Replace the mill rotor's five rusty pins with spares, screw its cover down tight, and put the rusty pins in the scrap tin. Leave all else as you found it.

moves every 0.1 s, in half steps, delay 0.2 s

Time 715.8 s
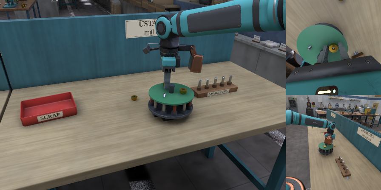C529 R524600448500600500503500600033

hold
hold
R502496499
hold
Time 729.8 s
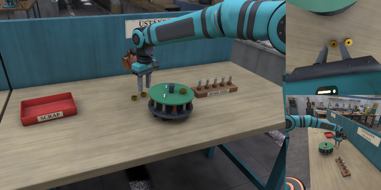C529 R502613471500600500424500435037

R560422441500646500500
R566432435500646500500
R570440431500648500500
R575448426499648498500
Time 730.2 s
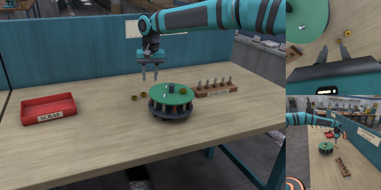C529 R508601466500600500400500495037

R576456424499648498500
R577462423499646498500
R579470422500646500500
R581480421500646500500
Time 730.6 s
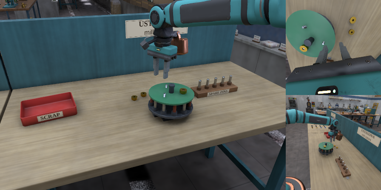C529 R520591454499600500433499574037

R577498423498644501500
R570520431497640499500
R553538446497624499500
R535546467497600499500
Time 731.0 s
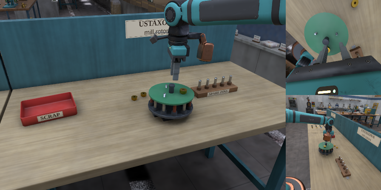C529 R532588442499600501504499600037

R518546482500568500500
R507544492500538500500
R504536496
R501524497
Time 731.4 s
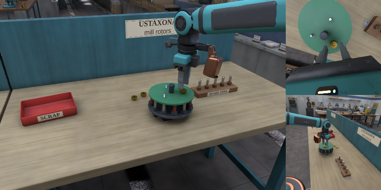C529 R538594435500600500559500581037

R502512499
hold
hold
hold
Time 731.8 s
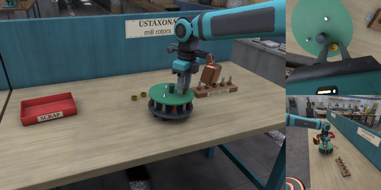C529 R539599435500600500565500576037

R501498497500500500462
hold
hold
hold
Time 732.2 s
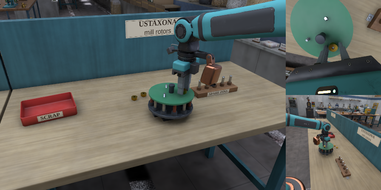C529 R539600435500600500565500576033

R502498499500492500500
R502498499500456500500
R502498499500412500500
R502498499500374500500
R502498499500354500500
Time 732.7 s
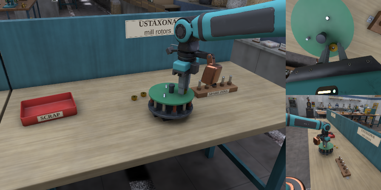C529 R539600435500600500557500582026

R502498499500346500500
R502498499500344500500
R502498499502342499500
R502498499502342499500
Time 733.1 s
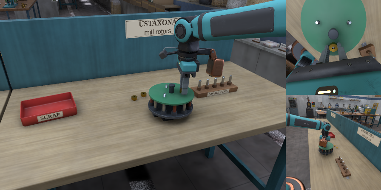C529 R539600435500600500486500599026

R502498499503342501500
R502498499501342502500
R502498499500342500500
R502498499500342500500
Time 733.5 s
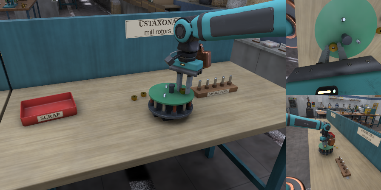C529 R539599435500600500417500555026

R502498499500342500500
R502498499500342500500
R502498499500342500500
R502498499501342502500
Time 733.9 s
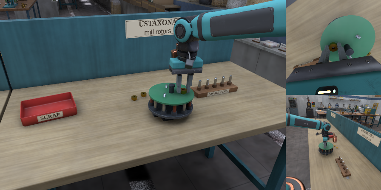C529 R539599435500600500403500475026

R502498499501342502500
R502498499500342500500
R502498499500342500500
R502498499500344500500
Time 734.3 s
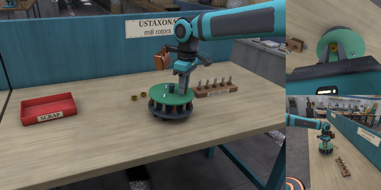C529 R539599435500600500454500411026

R502498499500354500510
R502498499500426500508
R502498499500518500500
R501498497500598500500
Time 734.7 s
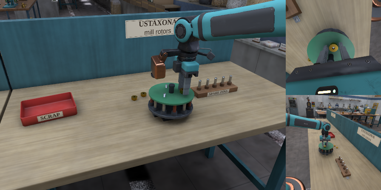C529 R539599435500600500533500405034

R501498497500638500500
R501498497500652500500
R501498497500656500500
R502498499500658500500
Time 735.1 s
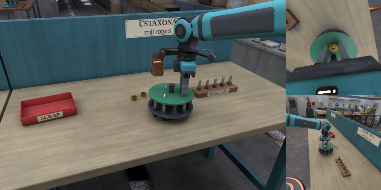C529 R539599435500600500491500400033

R502498499500658500500
R502498499500658500500
R501498497500658500500
R501498497500658500500
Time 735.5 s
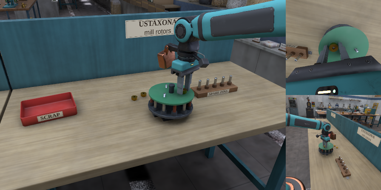C529 R539600435500600500420500440033

R501498497500658500500
R499498498502658499500
R499498498500658500500
R499498498500658500500
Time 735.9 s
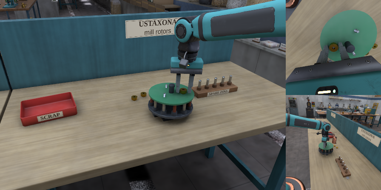C529 R539600435499600500402499519033

R502498499500658500500
R502498499499656498500
R502498499499656498500
R502498499500656500500
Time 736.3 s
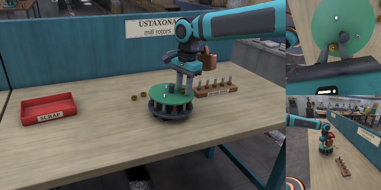C529 R539600435499600500449499586033

R501498497500658500500
R501498497500648500467
R501498497498576501500
R500498500500486500500
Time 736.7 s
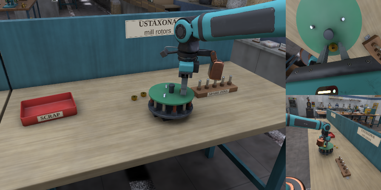C529 R539600435500600500529500596033

R500498500500406500500
R500498500500366500500
R500498500500350500500
R500498500500346500500
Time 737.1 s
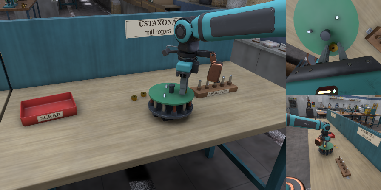C529 R539600435500600500528500596027

R500498500500346500500
R501498497500346500500
R501498497500346500500
R501498497500346500500
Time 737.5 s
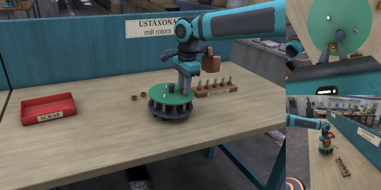C529 R539600435500600500450500587027

R501498497500346500500
R501498497500346500500
R501498497500346500500
R501498497500346500500
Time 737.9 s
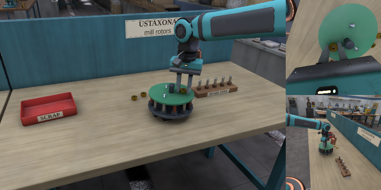C529 R539600435500600500403500523027

R501498497500348500500
R503498496500348500500
R504498498500348500500
R504498498500346500500
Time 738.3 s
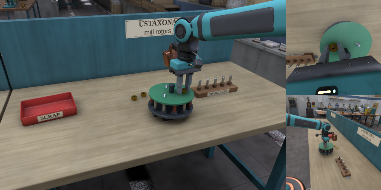C529 R539599435500600500417500445027

R504498498500346500500
R504498498500346500500
R504498498500346500500
R504498498500346500500
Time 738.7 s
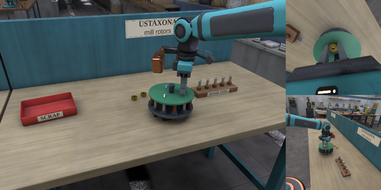C529 R538599435500600500483500401027

R504498498500348500500
R502498499500348500500
R502498499500348500500
R502498499500346500500
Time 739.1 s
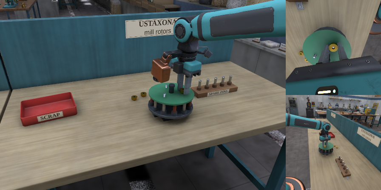C529 R539599435500600500560500420027

R503498501501346502500
R503498501501346502500
R503498501500364500500
R503498501500406500500
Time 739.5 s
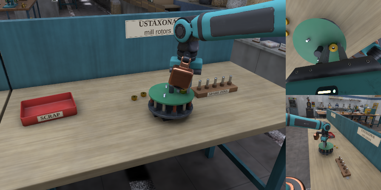C529 R539599435500600500599500489027

hold
hold
R502498499500494500500
hold
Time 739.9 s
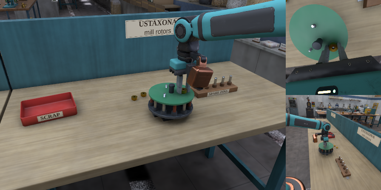C529 R539599435500600500592500538027

hold
hold
R502498499500546500510
R502498499500592500506
R502498499500632500500
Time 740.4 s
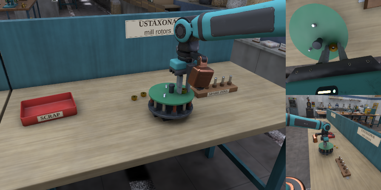C529 R539599435500600500592500540027

R500498500500648500500
R502498499500652500500
R502498499501652502500
R502498499501652502500
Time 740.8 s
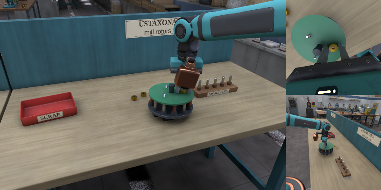C529 R539599435500600500599500486033

R501498497501652502500
R501498497500654500500
R501498497500654500500
R501498497500654500500
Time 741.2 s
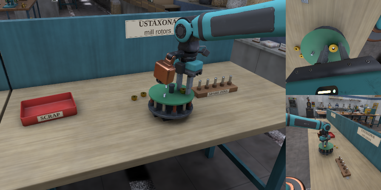C529 R539599435500600500558500419033

R502498499500652500500
R502498499500652500500
R502498499500652500500
R499498498500654500500
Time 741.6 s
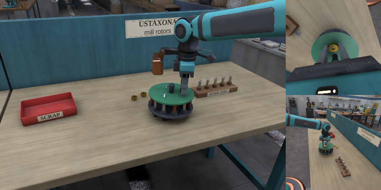C529 R539600435500600500481500402033

R499498498502654499500
R499498498502654499500
R501498497502652499500
R501498497500652500500
